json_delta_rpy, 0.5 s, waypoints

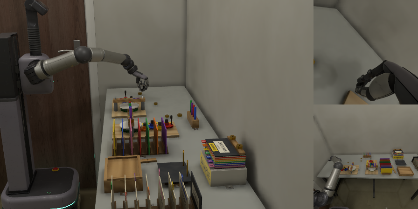R 648 -41 70, 1 0 -100, 99 -17 1, 7, tips 12 26 105, 20 43 106, 6 48 106, -8 34 50. Base. Camera 472 -2193 655, 11 95 -30, 99 -12 -1

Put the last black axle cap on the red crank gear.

{"arm": {"position": {"x": -99.5, "y": -48.3, "z": 16.0}, "rotation": {"roll": 0.1, "pitch": 0.3, "yaw": 9.4}, "grip": 0.00, "thumb": {"thumb_x": 1.8, "thumb_y": 11.3, "thumb_z": -3.1}, "index": {"index_x": -0.9, "index_y": -2.0, "index_z": -1.5}, "middle": {"middle_x": -1.0, "middle_y": -6.0, "middle_z": -3.0}, "ring": {"ring_x": 0.0, "ring_y": 1.2, "ring_z": -2.3}}, "base": {"forward": -0.1, "left": 0.0, "turn_left": 0.0}}
